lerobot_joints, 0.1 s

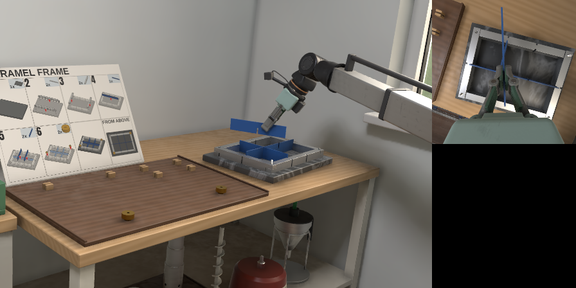R joints 13 98 175 181 19 -72 144, 948 -128 123, 48 21 -85, 38 -93 -1, 2. Torso joints 578. Base. Camera -150 1242 521, 67 -70 -26, -70 -70 9
{"j1.pos": 12.5, "j2.pos": 97.6, "j3.pos": 174.7, "j4.pos": 180.9, "j5.pos": 18.8, "j6.pos": -72.2, "j7.pos": 143.6, "grip.pos": 2, "t1.pos": 578.2, "forward.pos": 0.0, "left.pos": 0.0, "turn_left.pos": 0.0}

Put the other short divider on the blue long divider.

{"j1.pos": 15.2, "j2.pos": 96.7, "j3.pos": 164.0, "j4.pos": 170.1, "j5.pos": 13.3, "j6.pos": -68.5, "j7.pos": 154.3, "grip.pos": 0, "t1.pos": 578.2, "forward.pos": 0.0, "left.pos": 0.0, "turn_left.pos": 0.0}
